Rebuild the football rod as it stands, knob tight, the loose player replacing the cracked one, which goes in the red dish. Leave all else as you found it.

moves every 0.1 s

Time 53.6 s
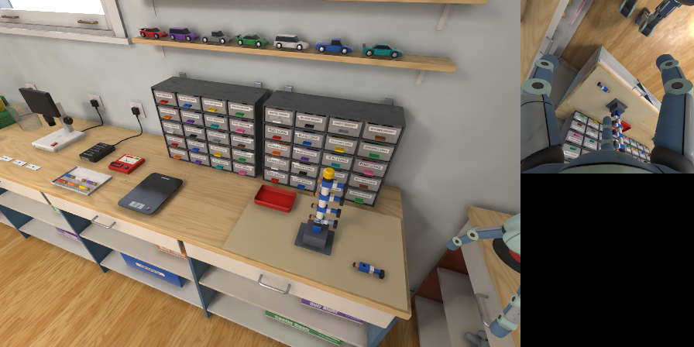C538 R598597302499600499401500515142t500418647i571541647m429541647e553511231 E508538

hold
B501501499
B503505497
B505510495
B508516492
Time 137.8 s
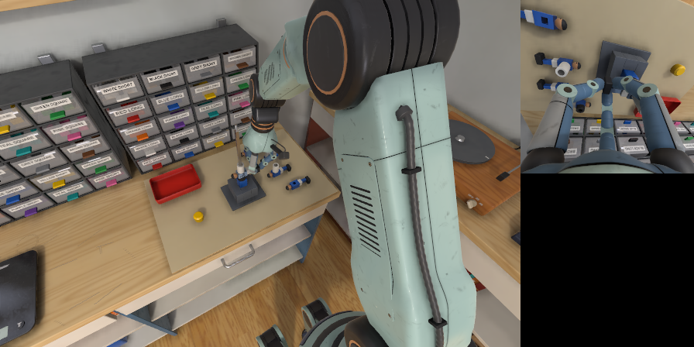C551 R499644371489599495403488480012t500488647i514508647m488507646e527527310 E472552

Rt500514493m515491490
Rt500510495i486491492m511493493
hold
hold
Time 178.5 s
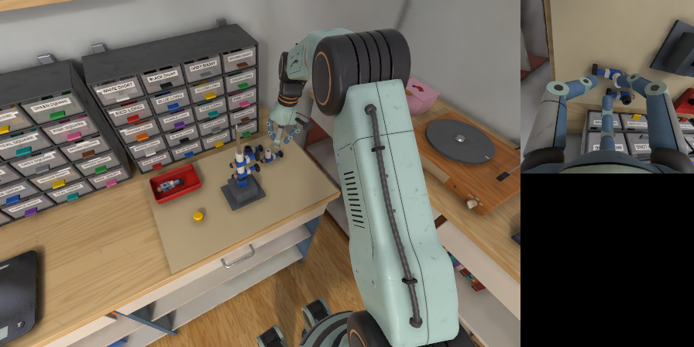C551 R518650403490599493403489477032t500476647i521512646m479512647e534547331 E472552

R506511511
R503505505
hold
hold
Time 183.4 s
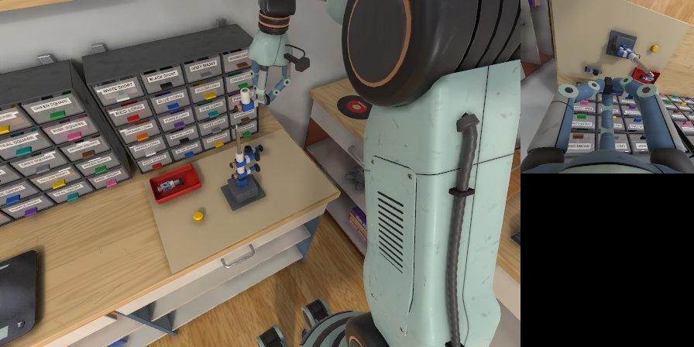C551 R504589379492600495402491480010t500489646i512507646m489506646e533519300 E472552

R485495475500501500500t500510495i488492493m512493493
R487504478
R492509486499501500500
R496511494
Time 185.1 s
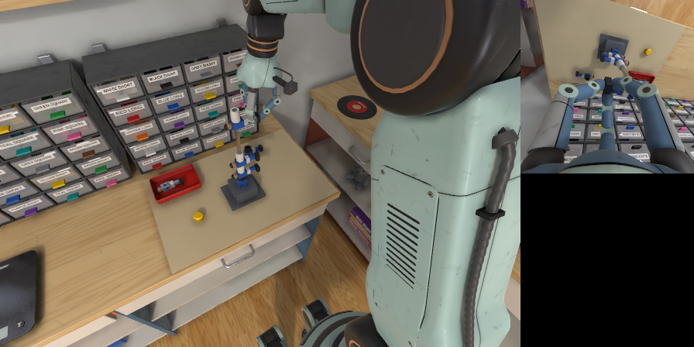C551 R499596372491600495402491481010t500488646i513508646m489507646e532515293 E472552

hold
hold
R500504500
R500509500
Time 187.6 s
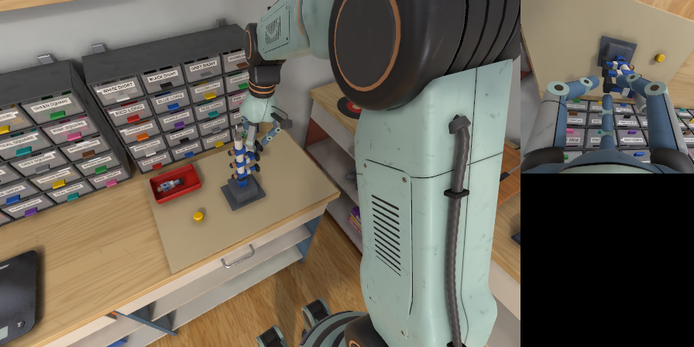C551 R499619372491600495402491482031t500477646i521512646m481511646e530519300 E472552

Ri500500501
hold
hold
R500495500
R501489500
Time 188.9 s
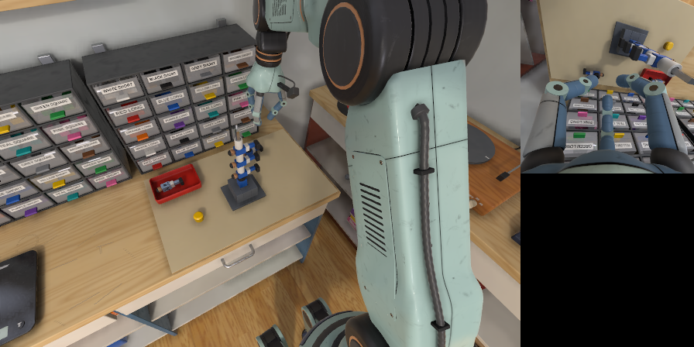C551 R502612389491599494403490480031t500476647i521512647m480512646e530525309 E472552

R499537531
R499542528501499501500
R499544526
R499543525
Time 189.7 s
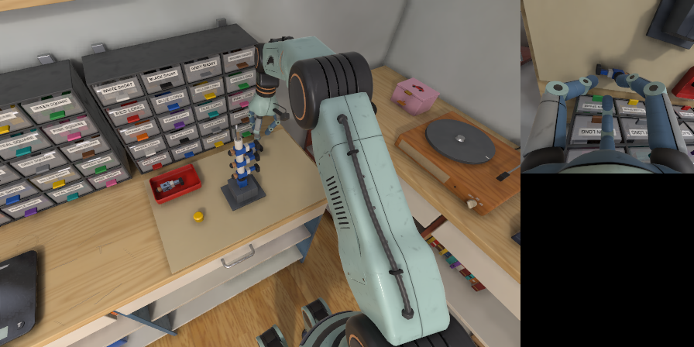C551 R502648411490599493403489478031t500476647i521512647m480512646e527555334 E472552

R500521512
R500513507
R500506503
hold
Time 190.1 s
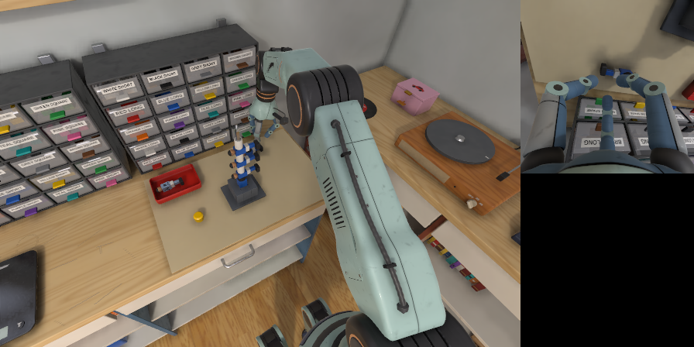C551 R502653414489599494403488478031t500476647i521512647m480512646e527562337 E472552

hold
R500500500
R500501500
R500504500
R500509500
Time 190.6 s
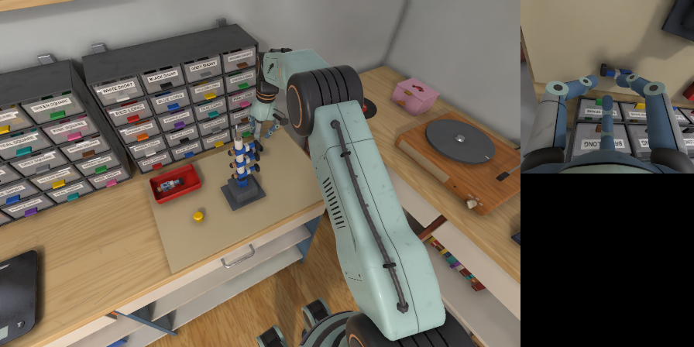C551 R502654414489599494403488478031t500476647i521512647m480512646e527562338 E472552

R500516500
R500523500
R500524500
R500521500
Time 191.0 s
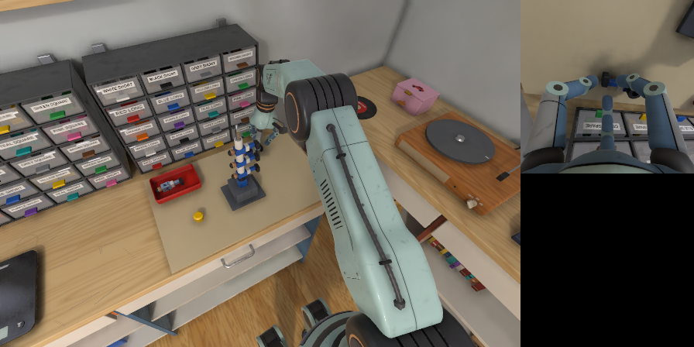C551 R502664414489599494403488478031t500476647i521512647m480512646e526566339 E472552

R500515500
R500511500
R500505500
hold
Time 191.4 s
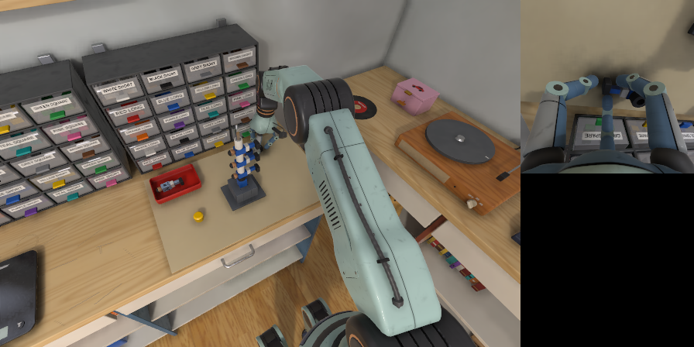C551 R502667414489599494403488478031t500476647i521512647m480512646e526569340 E472552

R500500500
hold
Rt500505500i495497500m504498500
hold
Rt500505500i495497500m504498500
Rt500505500i495497499m504497500
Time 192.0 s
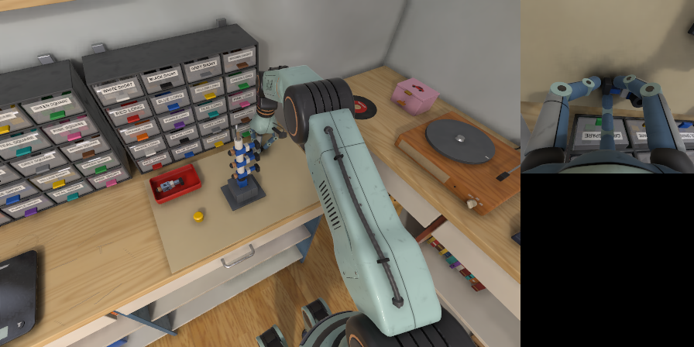C551 R502668414489599494403488478023t500481647i517509647m483510646e526569340 E472552

Rt500505500i495497499m504497500
Rt500505500i495497500
Rt500505500i496498500m504498500
Rt500502499i497499499m503498499
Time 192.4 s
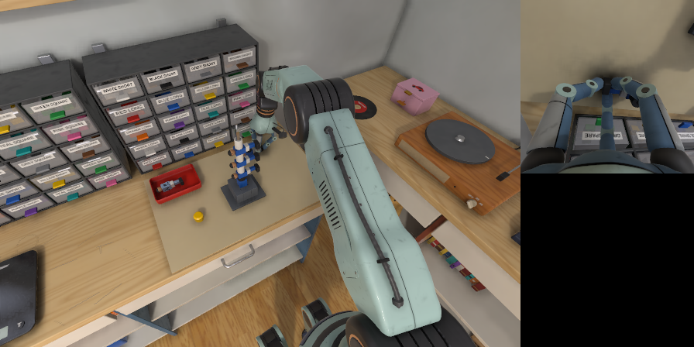C551 R502667414489599494403488478014t500485647i513507647m486508647e526569340 E472552

Rt500507496i492495494m509495495
Rt500511493i486491490m515491490
Rt500513493i484490489m517490489
hold
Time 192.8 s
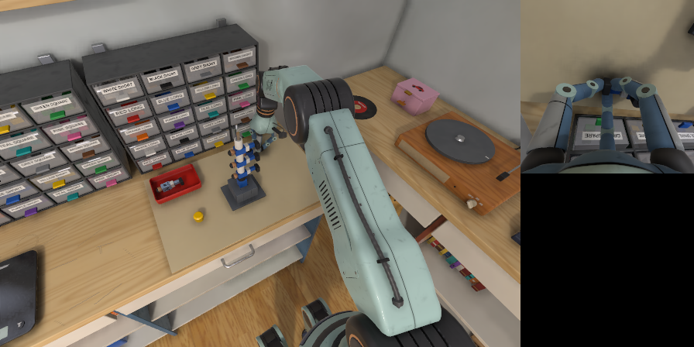C551 R502668414489599494403488478011t500487646i511506646m488507645e526569340 E472552

Rm515491491
Ri484491490
hold
R500499500
R500494500
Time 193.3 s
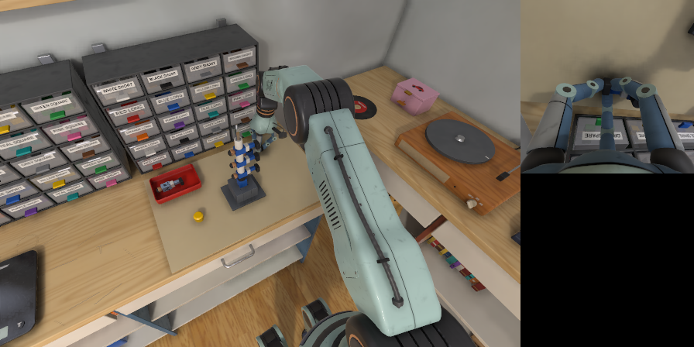C551 R502667414489599494403488478011t500487646i511506645m488507645e526569340 E472552

R500487500
R500476499
R500465497
R499456492
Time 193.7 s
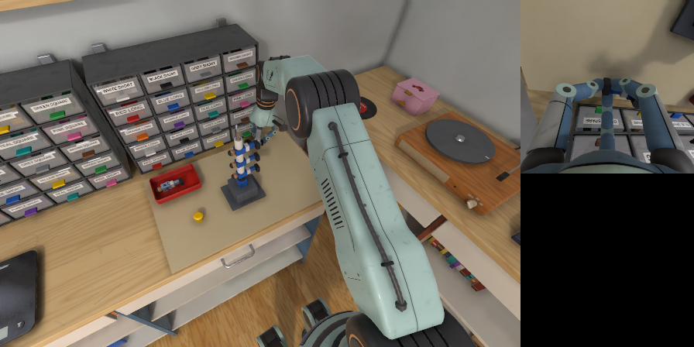C551 R502657414489599494403488478011t500487646i511506645m488507645e526563338 E472552

R499452487
R499452482500501499500
R499452479t500513493i484490489m516491490
R499451479
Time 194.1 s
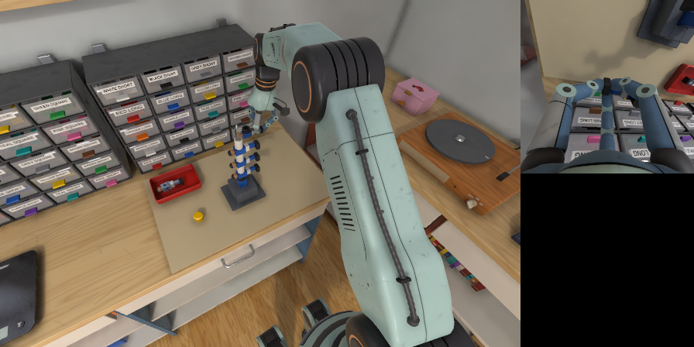C551 R501636406490599495403489479011t500487646i511506645m488507645e527546329 E472552

R498450479
R498450478
R498450478
R498451479499501500500
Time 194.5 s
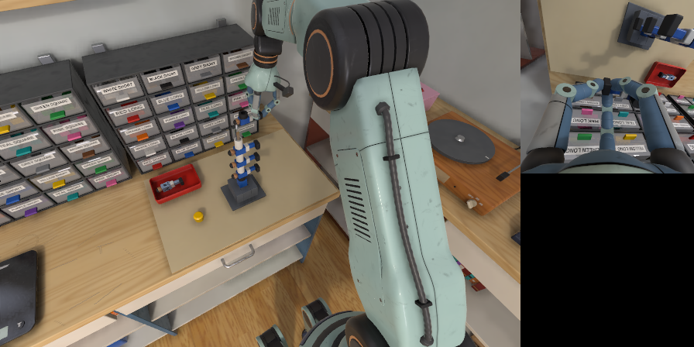C551 R500614397490599495403489479010t500487646i511506645m488507645e529533317 E472552

R499451478
R499454475
R498458472500500499500
R498469470500501499500
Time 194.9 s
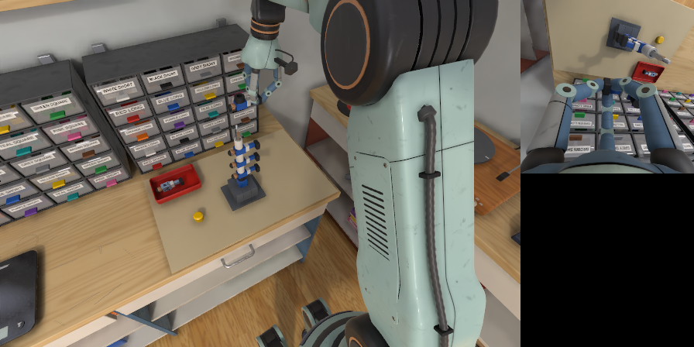C551 R500593386490599495403490480010t500487646i511506645m488507645e530523305 E472552

R498482468
R498495470
R498504474
R498510484
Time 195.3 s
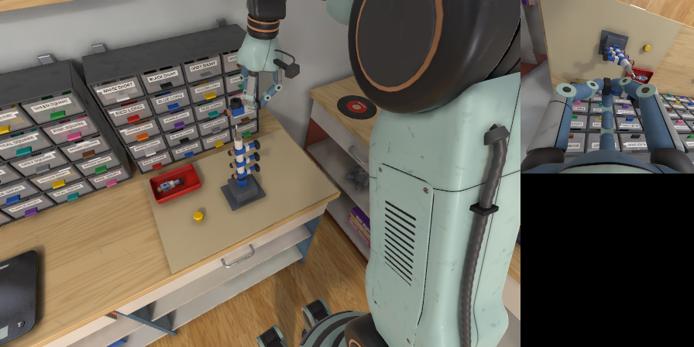C551 R499590373491599496402490481010t500487646i511506645m488507645e533516294 E472552

R499511493
R500507499500501499500
hold
R500500500500500500500
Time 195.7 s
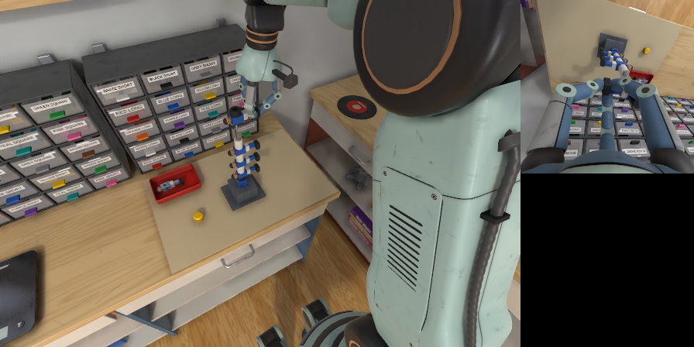C551 R498593371492600496402491482010t500487646i511506645m488507645e533515293 E472552

hold
R500501500
R500502500501500500500
R500503499502501500500
R500505499
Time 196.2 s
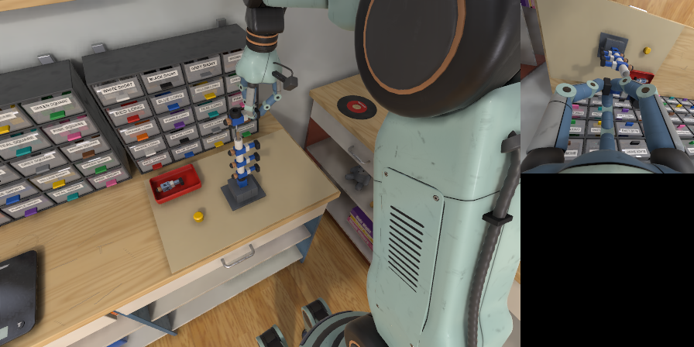C551 R498594371491600497402491482010t500487646i511506645m488507645e533515292 E472552

R500507499501500500500
R500507500501500500500
R500506500
hold
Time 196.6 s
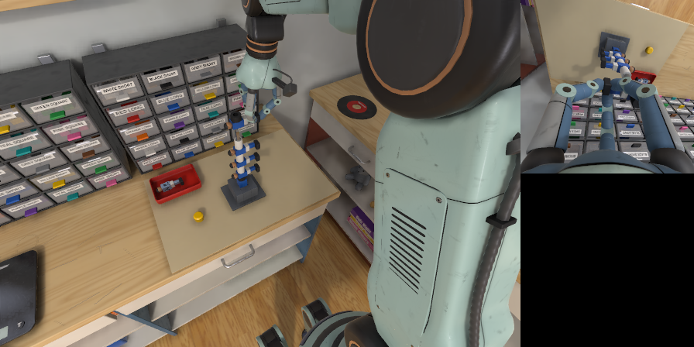C551 R499596371491600498402491482010t500487646i511506645m488507645e533515292 E472552

hold
hold
R500504500
R500509500
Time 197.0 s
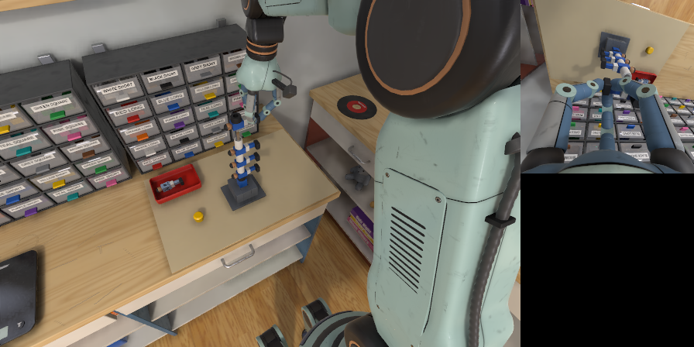C551 R499597371491600498402491482010t500487646i511506645m488507645e533515292 E472552

R500512501
R499513501
R500514500499500500500i484489490
R500514500
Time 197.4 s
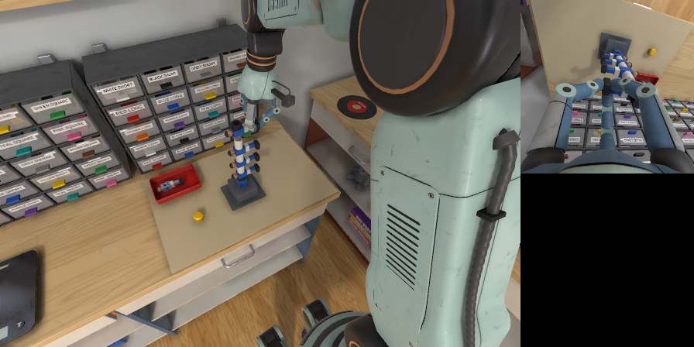C551 R498603371491600497402491482010t500487646i511506645m488507645e532516294 E472552

R500512501
R500508501
R500504501
hold
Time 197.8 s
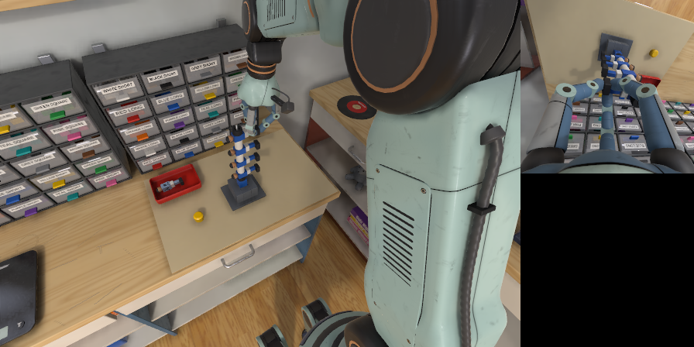C551 R498607372491600497402491482010t500487646i511506645m488507645e532516295 E472552

hold
Rt500510495i488492492m512493493
Rt500503499i496497498m504498498
Rt500499500i501500500m499501500
Rt500497500i503502500m497502500
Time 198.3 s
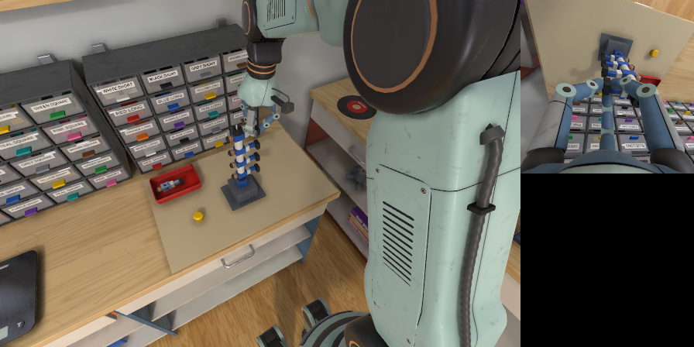C551 R498607372491600497402491482013t500486646i512507646m487508646e532516295 E472552

Rt500495500i504502500m496502500
Rt500491500i508505500m492504500
Rm494503501
Ri505503501
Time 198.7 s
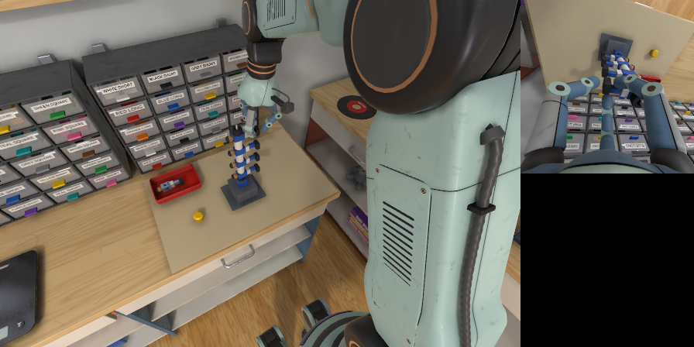C551 R498607372491600497402491482028t500478646i519510646m481511646e532516295 E472552

hold
hold
R500495500t500494500i505503500m494503500
R501487500
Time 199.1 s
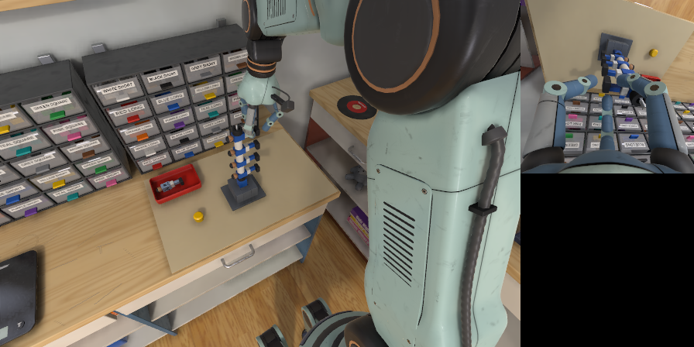C551 R498605372491600497402491482036t500473646i523513647m478513646e532516295 E472552

R505479502m495503500
R507473503500499500500
R503472501500496500500i501501500
R495475495501492499500
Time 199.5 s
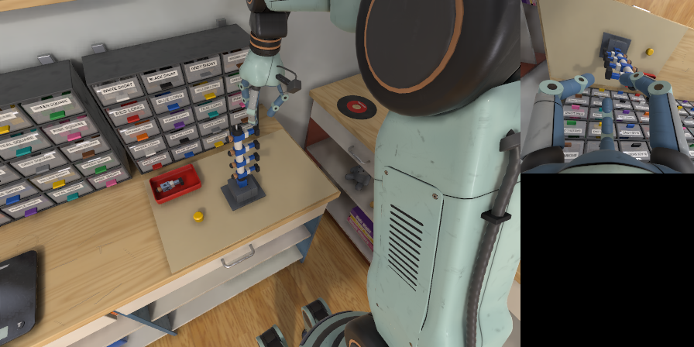C551 R500594372492600497403491478043t500470646i526515646m474515646e533515293 E472552

R481477487502488498500
R469479479502484498500
R461485474501482499500
R457492471501481499500
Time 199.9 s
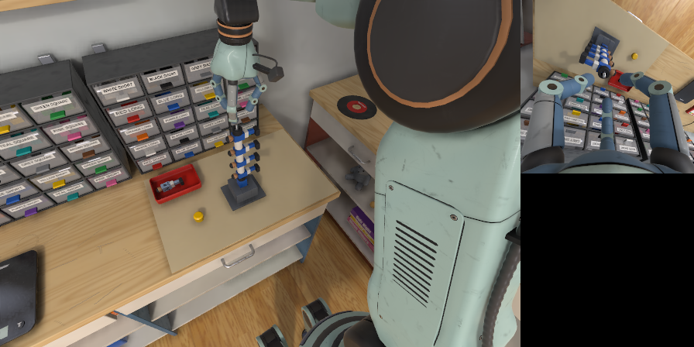C551 R486586363495600499411495455044t500470646i526515647m474515646e531513288 E472552

R455500470501481498500
R456506470501482498500
R461517474501484499500
R467528478501487500500
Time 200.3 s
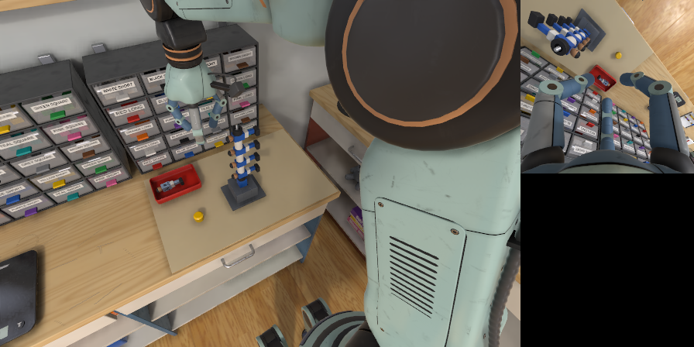C551 R468591350498600500426498433044t500470646i526515647m474515646e527513285 E472552

R476539484500490500500
R483547490500492500500
R488552493500494500500
R491553495500495500500
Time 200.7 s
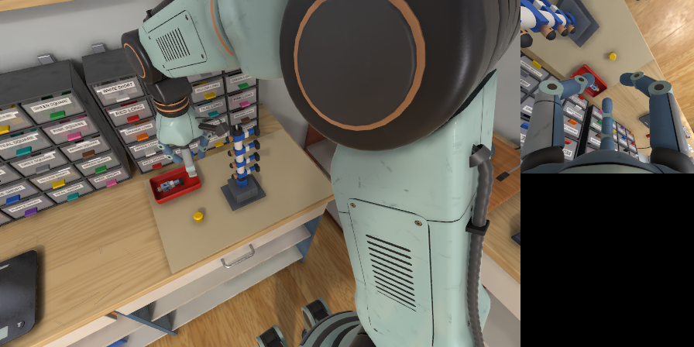C551 R460612345499600500434499425044t500470646i526515647m474515646e521516288 E472552

R493554495500496500500
R493554495500496500500
R492552495501496500500
R492551495501496500500
